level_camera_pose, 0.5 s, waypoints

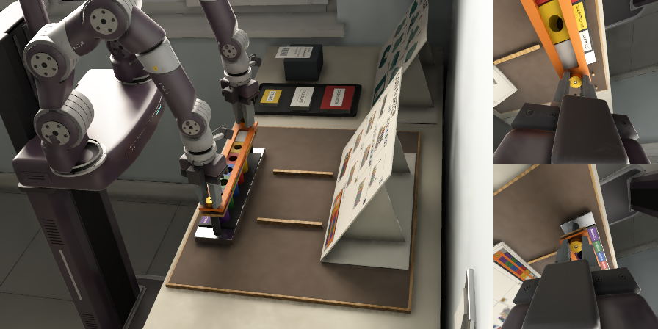R -200 932 1114, -1 100 0, -89 -1 45, 24. L -121 933 1432, 0 100 0, -74 0 67, 24. Base. Camera 1071, -7 60 80, 99 12 0
R450733529499600500411499545024 L470733608500600500426500567024 B500500500

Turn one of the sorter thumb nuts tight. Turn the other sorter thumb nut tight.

R450732529500600500411500546040 L470732608500600500426500568040
